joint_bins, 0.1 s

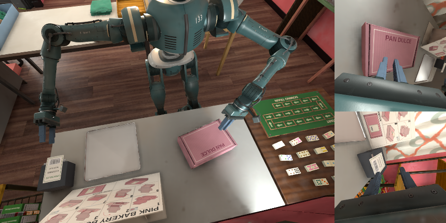R joints 59 100 -113 72 -117 -47 126, 358 -709 155, 97 -7 -23, 23 -1 97, 50. L joints 73 46 -85 104 78 -52 63, 502 95 139, 27 -48 -83, 2 -86 50, 16. Torso joints 369. Base. Camera 729 -234 831, -48 12 -87, 26 97 -1

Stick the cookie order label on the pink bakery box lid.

127 118 117 117 140 113 125 70 128 128 128 128 128 128 128 38 128 128 128 128
